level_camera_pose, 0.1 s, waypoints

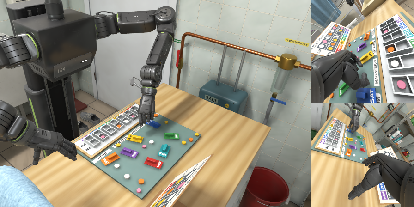R -255 539 496, 0 100 0, 92 0 39, 81, tips 13 -10 103, 18 89 104, 3 90 105, -11 90 102, -24 88 86. L -17 650 807, 0 100 0, 14 0 99, 10, tips 14 -24 91, 15 -55 92, 6 -37 62, -8 -34 55, -18 -33 50. Base. Camera 699, 3 57 82, 100 -5 0
R436635374500600500592500539081t500500500i500500500m500500500r500500500l500500500 L496662452500600500514500599010t500500500i500500500m500500500r500500500l500500500 B500500500

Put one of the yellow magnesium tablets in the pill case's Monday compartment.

L515663462500600500522500597010m500500499r500500501
